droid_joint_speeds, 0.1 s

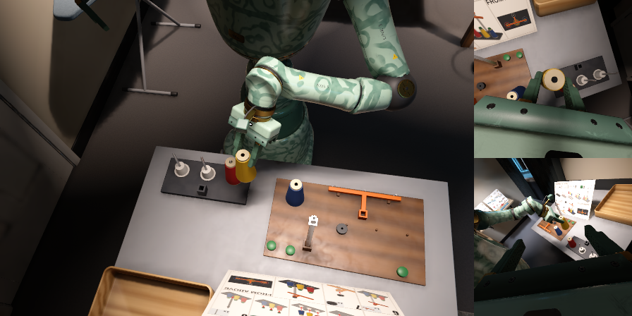R joints 60 47 -37 119 -92 74 -30, 401 -72 516, 7 91 -40, 96 -18 -23, 110. L joints 24 49 -32 129 69 -110 -97, 430 265 250, 49 1 -87, -1 -100 -2, 39. Torso joints 464. Base. Camera 719 589 1020, -31 -38 -87, -64 76 -10

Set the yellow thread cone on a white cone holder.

[0.01, 0.00, 0.00, 0.01, 0.00, 0.00, 0.02, 0.00, 0.28, -0.61, -0.41, -0.27, -0.18, -0.17, -0.11, 0.74, -0.004, 0.000, 0.000, 0.00]
